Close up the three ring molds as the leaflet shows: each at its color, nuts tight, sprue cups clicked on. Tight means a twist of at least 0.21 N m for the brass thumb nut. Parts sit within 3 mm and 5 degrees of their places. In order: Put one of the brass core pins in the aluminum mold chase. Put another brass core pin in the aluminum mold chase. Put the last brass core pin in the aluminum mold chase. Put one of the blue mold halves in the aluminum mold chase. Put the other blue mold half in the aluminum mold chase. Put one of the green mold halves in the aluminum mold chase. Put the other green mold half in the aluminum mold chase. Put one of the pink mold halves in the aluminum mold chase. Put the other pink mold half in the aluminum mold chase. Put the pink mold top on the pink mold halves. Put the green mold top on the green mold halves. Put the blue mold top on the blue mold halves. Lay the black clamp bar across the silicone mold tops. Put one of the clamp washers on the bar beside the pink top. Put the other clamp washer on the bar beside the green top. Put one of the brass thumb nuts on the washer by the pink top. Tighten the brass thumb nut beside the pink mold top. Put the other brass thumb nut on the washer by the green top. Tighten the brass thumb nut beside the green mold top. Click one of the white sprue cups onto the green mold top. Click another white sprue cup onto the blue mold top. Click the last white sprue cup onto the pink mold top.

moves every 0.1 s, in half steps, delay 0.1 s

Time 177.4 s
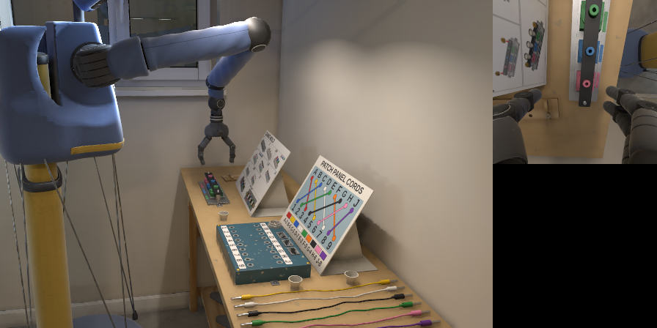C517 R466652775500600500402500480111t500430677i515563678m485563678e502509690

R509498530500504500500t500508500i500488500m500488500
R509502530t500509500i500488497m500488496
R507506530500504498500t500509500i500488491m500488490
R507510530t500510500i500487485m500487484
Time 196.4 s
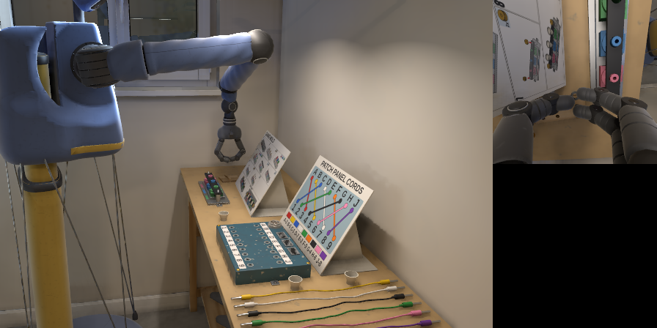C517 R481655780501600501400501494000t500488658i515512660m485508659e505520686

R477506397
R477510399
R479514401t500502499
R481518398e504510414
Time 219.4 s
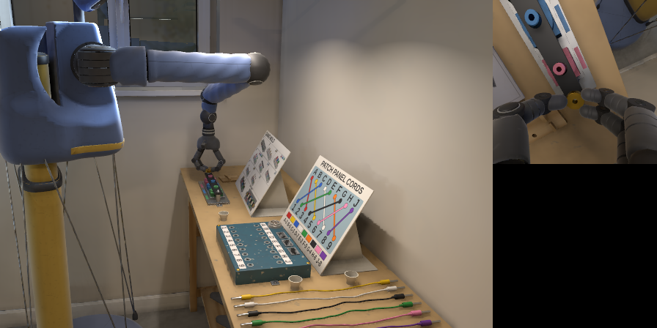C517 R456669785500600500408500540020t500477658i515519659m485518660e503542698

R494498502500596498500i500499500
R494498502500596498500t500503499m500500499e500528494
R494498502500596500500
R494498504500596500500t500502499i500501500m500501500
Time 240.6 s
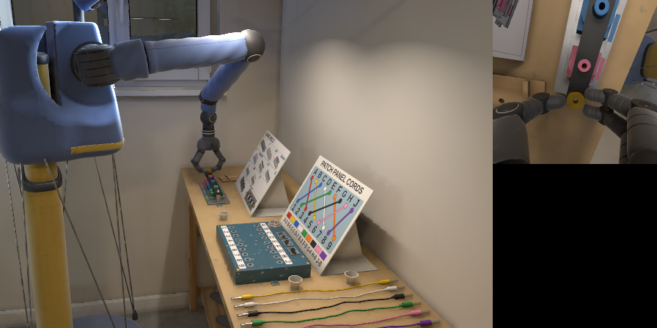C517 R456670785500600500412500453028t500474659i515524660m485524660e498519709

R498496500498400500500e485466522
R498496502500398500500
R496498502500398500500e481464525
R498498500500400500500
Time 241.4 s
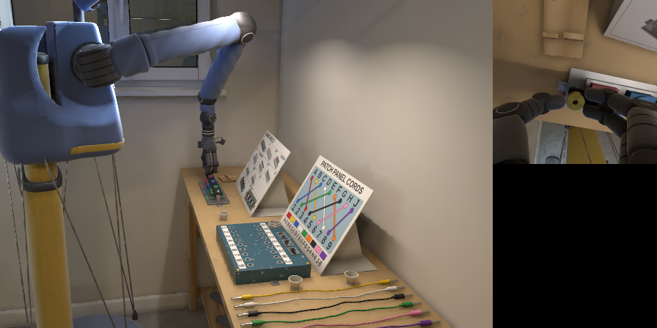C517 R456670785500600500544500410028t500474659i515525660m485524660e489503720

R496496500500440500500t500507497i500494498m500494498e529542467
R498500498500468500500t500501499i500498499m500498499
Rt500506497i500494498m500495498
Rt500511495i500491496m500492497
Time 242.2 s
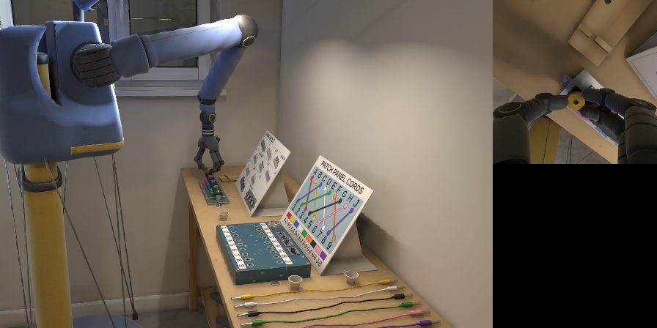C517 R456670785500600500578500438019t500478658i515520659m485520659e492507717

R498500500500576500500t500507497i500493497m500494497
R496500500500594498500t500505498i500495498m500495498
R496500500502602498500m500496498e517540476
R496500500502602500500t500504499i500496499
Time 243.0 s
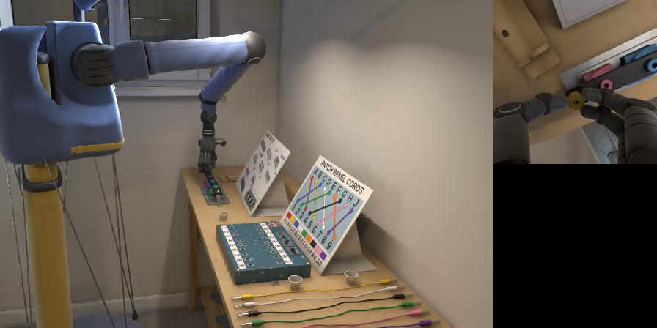C517 R456670785500600500462500407020t500478658i515520660m485520660e499523707

R494500502500598500500e511538480
R494500502502598500500m500498499
R494500502500598498500
R494500502500598498500e506534488
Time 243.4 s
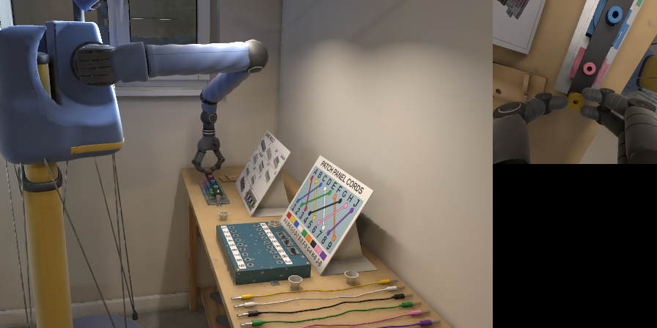C517 R457670785500600500410500457020t500478658i515520660m485520660e501531702

R494500502500598500500t500504499m500497499
R494500504500596500500
R494500504500598498500
R494500504500600498500e504530488
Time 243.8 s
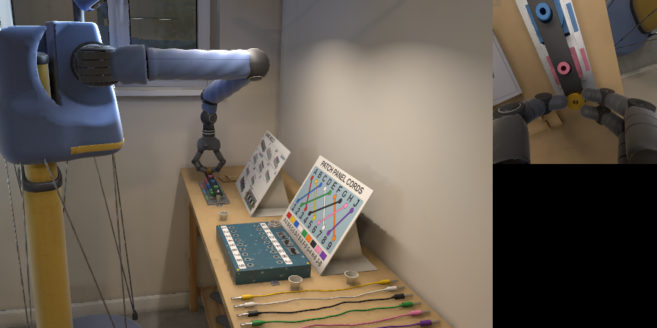C517 R457670784500600500404500527020t500477658i515520660m485519659e503538699

R494500504500600500500
R494500504500598500500
R494498504500596498500e502532490
R494500504500598498500e502528490
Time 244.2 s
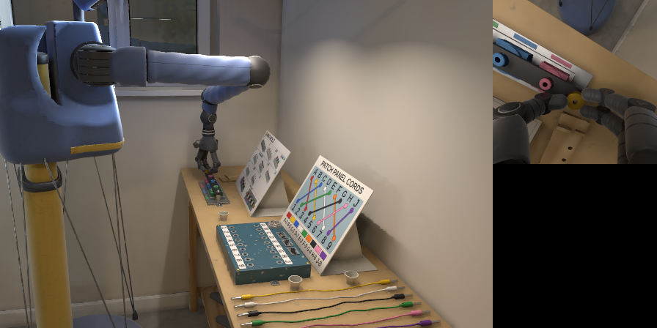C517 R456670784500600500447500585020t500477658i515519659m485519659e503545697

R494500504502596498500
R494500504502598498500e500528492
R494500504500594500500e500510498
R496500504500576500500e498466514
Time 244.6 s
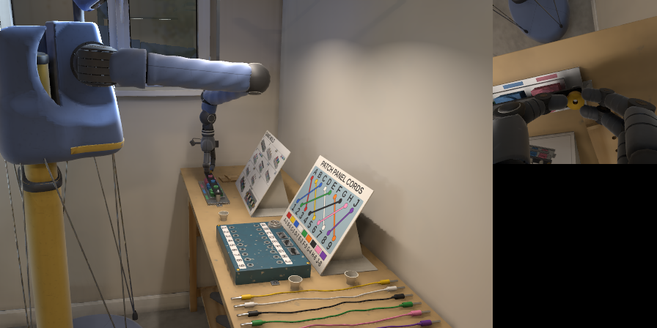C517 R456670784500600500508500600020t500477659i515519659m485519659e503551695

R496500504500552500500t500502499i500498499m500499499e498464514
R496498504500526500500t500501500i500499500m500499500
R496498504500500500500t500499500i500501500m500501500
R496500504500472500500t500497500i500503500m500503500
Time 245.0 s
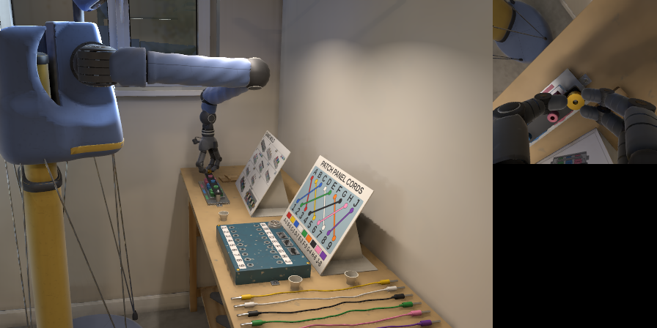C517 R456670784500600500555500583021t500477658i515519659m485519659e503546697

R496500502500444500500t500497500i500504500m500504500e498482508
R498498502500422500500m500503500
R498496502500408500500m500502500
R498498500500402502500i500501500m500502500
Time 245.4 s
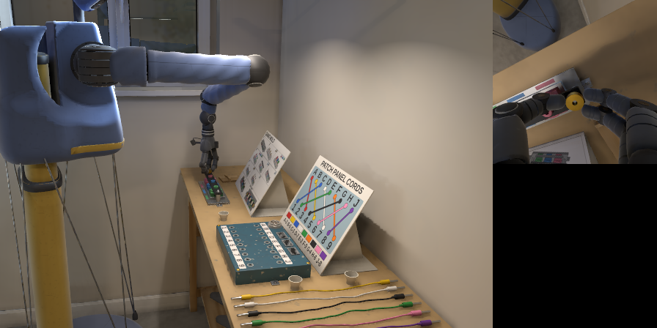C517 R456670785500600500521500598027t500474659i515523659m485523660e503542699

R498498500500402500500m500501500e498466508
R500498502500402500500t500501500
R498496502498402500500e494462516
R498498500498402500500i500501500
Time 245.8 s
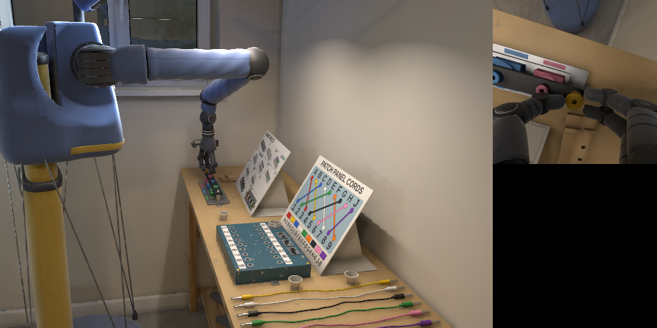C517 R456670785500600500450500587028t500473659i515524659m485524660e502536701

R498496502500402500500e494466512
R498498500500402502500
R496496502500402502500e490468516
R496498500500402500500
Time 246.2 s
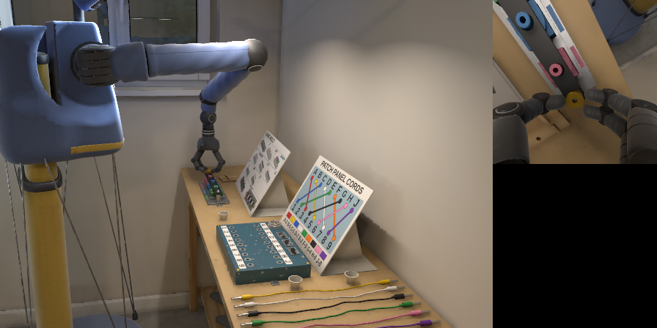C517 R456670785500600500405500531028t500474659i515524660m485524660e501528704

R498496500500404500500
R498498502500404500500e490468516
R498498502498404500500
R496498500498404500500e485466524
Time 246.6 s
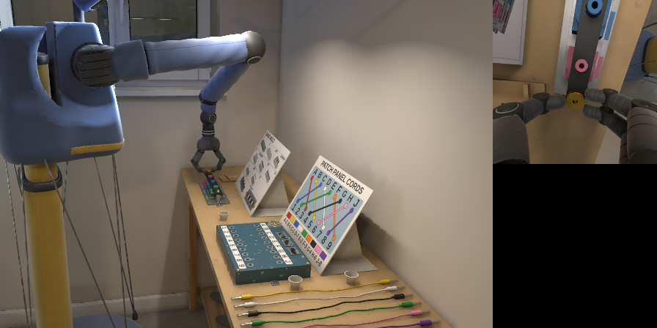C517 R456670785500600500409500459028t500474659i515524660m485524660e498520708

R498498500500402500500
R498498500500400500500e485466520
R498496500500398502500
R496496500500398502500e483464520
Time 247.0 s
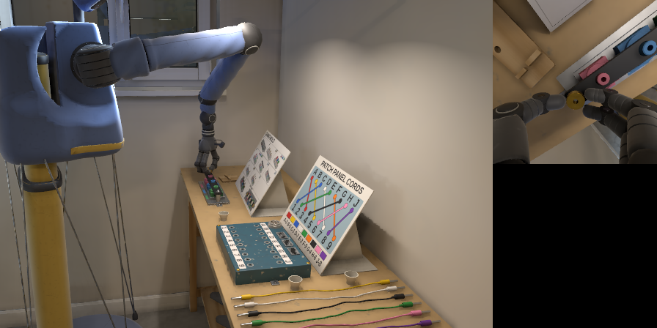C517 R456670785500600500460500408028t500474659i515524660m485524660e495512714

R498498502500400500500
R498498502500398500500
R496498500500398500500t500501500e479468525
R496498498500410500500t500505500i500496501m500496501e494488506
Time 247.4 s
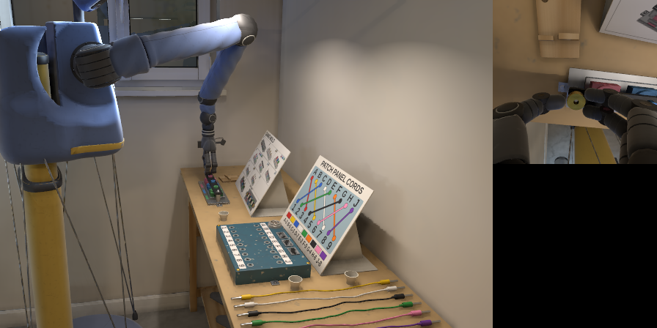C517 R456670785500600500535500406028t500474659i515524660m485524660e490505719

R498496500500428500500e519530477
R498498500498454500500t500504500i500495500m500495500e529546467
Rt500498500i500495500m500500499
R498500500500498500500i500495499
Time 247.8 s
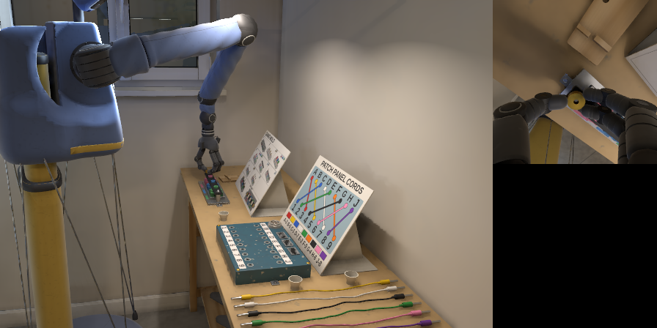C517 R456670785500600500577500436022t500477659i515522660m485521661e492507717

Rt500505497i500496498m500495498
R496498502t500512494i500494496m500490496
R496498502500514500500t500508497i500497498m500494498e512526488
R496498502500536500500t500507497i500495497m500494498e527552467
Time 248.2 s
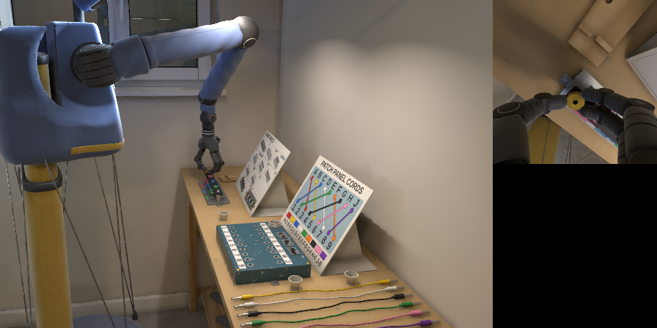C517 R456670785500600500579500438020t500477658i515519660m485520659e492508717

R498498500500564500500t500507497i500494497m500492497
R498498500500586500500t500509495i500492496m500491496
R496498502500598498500t500511494i500491495m500489495
R496498502500602498500t500513493i500490495m500488494
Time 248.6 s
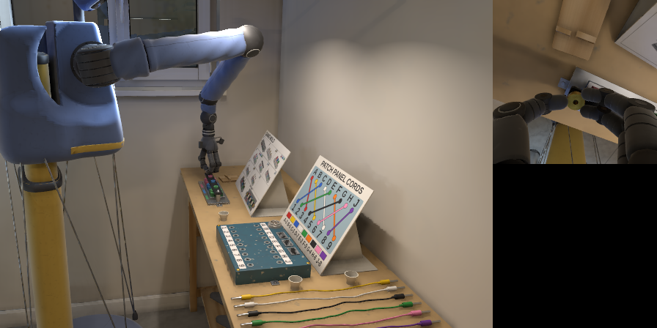C517 R456670785499600500546500411020t500478658i515519660m485520660e497517710

R496498502502600498500t500513493e513538478
R496498502502598498500t500514493i500488494m500486494
R496498502500596500500
R494498502500598500500e509538482
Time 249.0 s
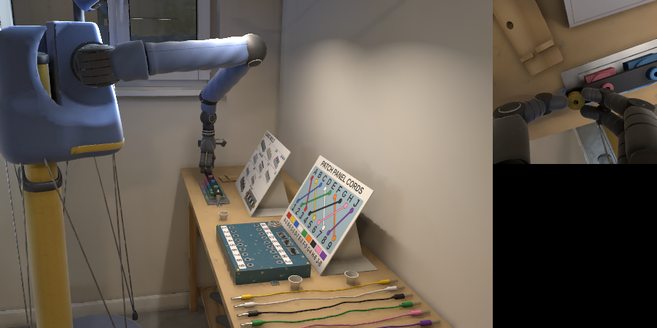C517 R456670785500600500472500404019t500478658i515519660m485520660e500525706

R494498502502596498500
R494498502502596498500
R494498502500596498500e508536484
R494500502500590498500
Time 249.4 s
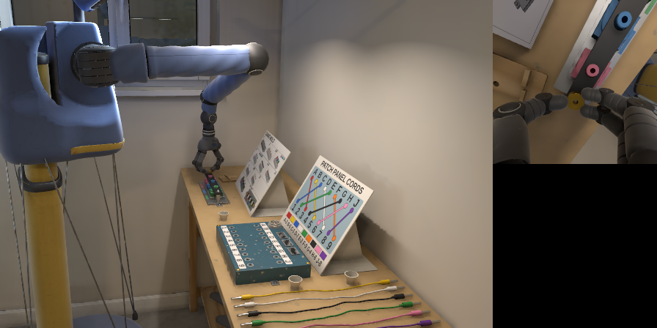C517 R457670785500600500420500440019t500478658i515519660m485520660e502533701

R494498504500574498500e504524492
R494498504500560500500
R494500504500548500500e500494502
R494498504500544498500
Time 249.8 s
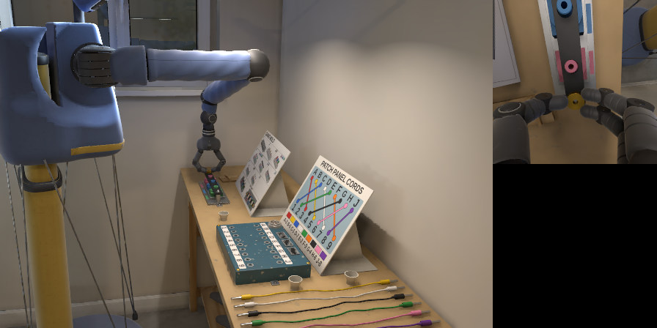C517 R457670784500600500400500502019t500478658i515519660m485520660e503538699

R494498504500540498500
R496498504500540498500
R496498504500542498500
R496498504500542500500
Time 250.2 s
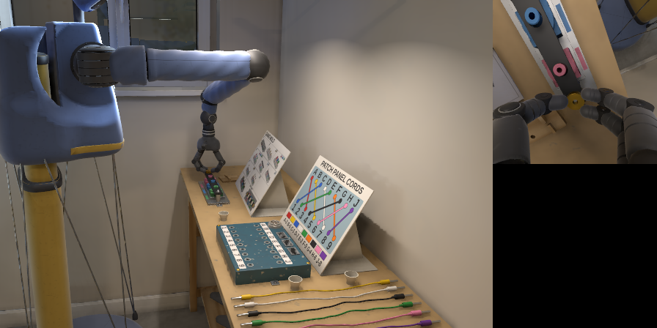C517 R456670784500600500406500533019t500478658i515519660m485519660e503539699

R496498504500540500500
R496498504500542498500e500508500
R496500504500542498500t500514493m500486492
R496500504500542498500
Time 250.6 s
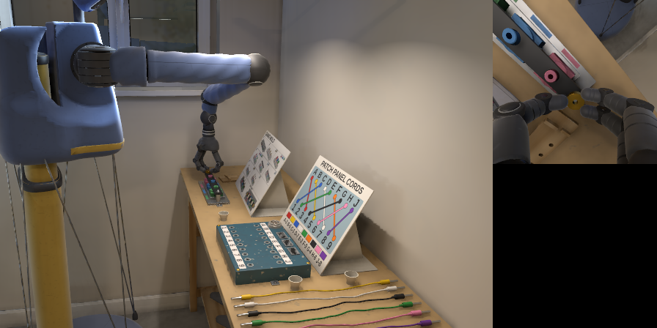C517 R456670784500600500421500561019t500478658i515518660m485519660e503542698

R496498504500542500500
R496498504500542500500
R496498504500542500500
R496498504498540498500e498496508
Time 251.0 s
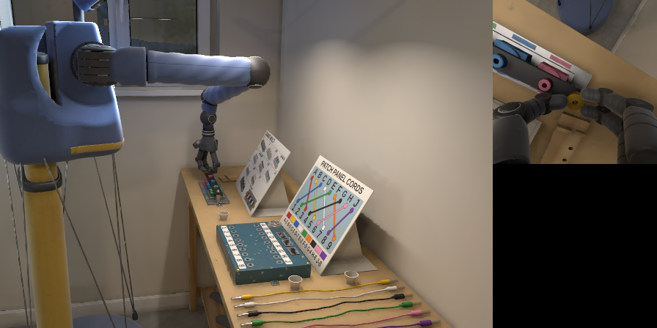C517 R456670784500600501444499583019t500478658i515518660m485519660e503545696

R498498504498542498500e498490508
R498498504500542500500
R498498504500542500500e502506494
R498500504500538500500i500491495
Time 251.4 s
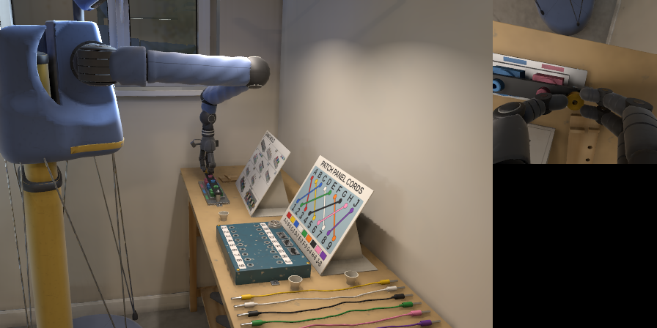C517 R456670784500600500471500596019t500477659i515517660m485520660e503545697

R498500504500528498500
R500498504500518498500
R500498502500516500500e500494500
R500500502500516500500e500484502
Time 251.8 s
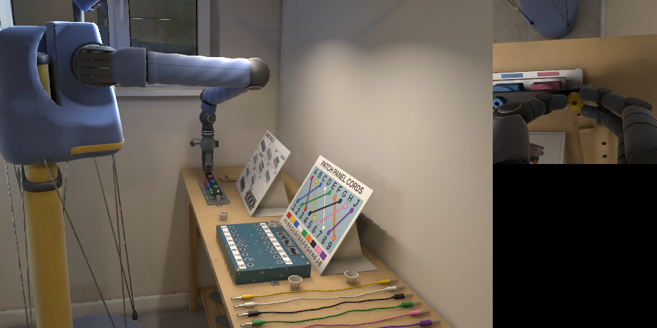C517 R456670784500600500492500600018t500478659i515516659m485520660e503546697

R500500502500514500500e498480508
R500498502500514500500e498480508
R498498500500498500500i500494496m500484491e502510492
Re502516492
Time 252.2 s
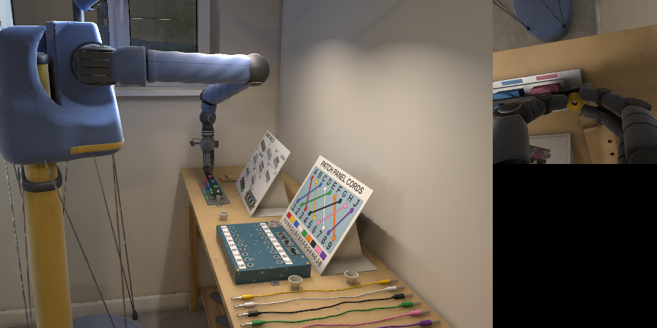C517 R456670785500600500501500600018t500478658i515515659m485520660e503542698

hold
hold
hold
Rt500510496i500495498m500488494
Rt500503499i500499499m500496498
